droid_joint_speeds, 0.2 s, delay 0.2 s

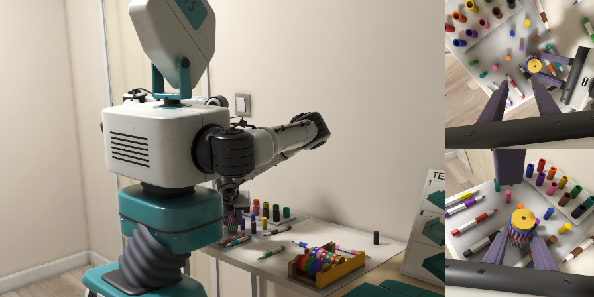R joints 92 -3 -123 111 -154 55 -78, 397 153 49, 50 49 -71, 70 -71 0, 41. L joints 104 51 -98 117 -81 88 -140, 400 202 176, 0 -1 -100, -43 -90 1, 48. Torso joints 318. Base. Camera -676 -1018 618, 65 73 -20, 74 -67 -4

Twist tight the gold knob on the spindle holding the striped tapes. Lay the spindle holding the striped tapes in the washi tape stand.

[0.25, -0.01, 0.28, 0.00, 0.92, 0.34, -0.02, 0.73, -0.06, 0.34, -0.01, -0.01, -0.10, 0.03, -0.34, 0.38, 0.000, 0.000, 0.000, 0.00]
